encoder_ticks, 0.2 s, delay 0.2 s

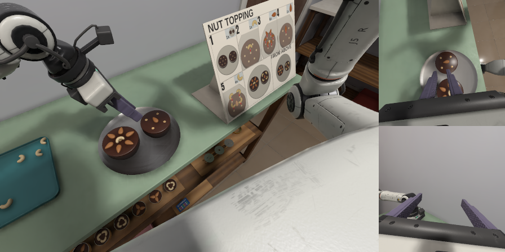R joints 53 34 5 139 -114 87 21, 446 -153 429, 79 61 -7, 61 -79 4, 128. L joints 83 22 -76 94 -93 79 -6, 482 -28 96, 9 -37 -92, -97 -23 0, 30. Torso joints 301. Camera 137 -33 441, 54 -26 -80, -44 -90 0
2651,2434,2102,3635,751,3034,2283,128,2997,2300,1181,3120,987,2948,1982,30,301

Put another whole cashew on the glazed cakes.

2652,2434,2101,3635,750,3034,2283,128,2925,2505,1260,3160,1088,2913,1742,34,301
